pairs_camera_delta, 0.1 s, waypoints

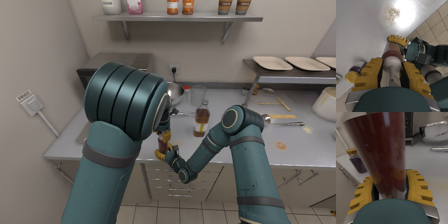R -29 205 759, -60 -38 70, 79 -40 46, 51. L -26 113 670, 0 76 65, 57 54 -62, 34. Camera 714, 0 -76 -65

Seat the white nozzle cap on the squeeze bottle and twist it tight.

R: position x=+0 y=+0 z=+0 rotation rx=+0.2 ry=+0.1 rz=-0.2 grip=-10 | L: position x=+0 y=+4 z=+4 rotation rx=+0.1 ry=+2.8 rz=+2.4 grip=-12
